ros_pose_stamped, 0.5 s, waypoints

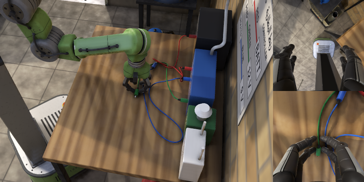R 321 -403 17, 5 6 -100, 76 -65 0, 8, tips 19 -12 147, 18 12 147, -18 15 147, -18 -15 147. L 370 118 138, 0 0 -100, 0 -100 0, 126, tips 18 74 147, 18 -74 147, -18 -74 147, -18 74 147. Base. Camera -70 -1006 934, 33 51 -80, 83 -56 -1
right_pose: {position: {x: 0.3212, y: -0.4034, z: 0.0168}, orientation: {x: -0.906, y: -0.420, z: -0.036, w: 0.017}}
right_gripper: {position: 0.0075}
right_thumb: {thumb_x: 0.0186, thumb_y: -0.0116, thumb_z: 0.1468}
right_index: {index_x: 0.0184, index_y: 0.0120, index_z: 0.1466}
right_middle: {middle_x: -0.0184, middle_y: 0.0145, middle_z: 0.1469}
right_ring: {ring_x: -0.0184, ring_y: -0.0148, ring_z: 0.1470}
left_pose: {position: {x: 0.3697, y: 0.1179, z: 0.1376}, orientation: {x: 1.000, y: 0.000, z: -0.001, w: 0.000}}
left_gripper: {position: 0.1261}
left_thumb: {thumb_x: 0.0184, thumb_y: 0.0740, thumb_z: 0.1466}
left_index: {index_x: 0.0184, index_y: -0.0741, index_z: 0.1465}
left_middle: {middle_x: -0.0184, middle_y: -0.0741, middle_z: 0.1465}
left_ring: {ring_x: -0.0184, ring_y: 0.0741, ring_z: 0.1465}
base: {forward: 0.0000, left: 0.0000, turn_left: 0.000}

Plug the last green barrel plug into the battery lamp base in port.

right_pose: {position: {x: 0.3206, y: -0.4026, z: 0.0126}, orientation: {x: -0.906, y: -0.421, z: -0.037, w: 0.021}}
right_gripper: {position: 0.0000}
right_thumb: {thumb_x: 0.0186, thumb_y: -0.0020, thumb_z: 0.1439}
right_index: {index_x: 0.0184, index_y: -0.0001, index_z: 0.1428}
right_middle: {middle_x: -0.0184, middle_y: 0.0024, middle_z: 0.1426}
right_ring: {ring_x: -0.0184, ring_y: -0.0030, ring_z: 0.1426}
left_pose: {position: {x: 0.3700, y: 0.1175, z: 0.1376}, orientation: {x: 1.000, y: 0.000, z: -0.001, w: 0.000}}
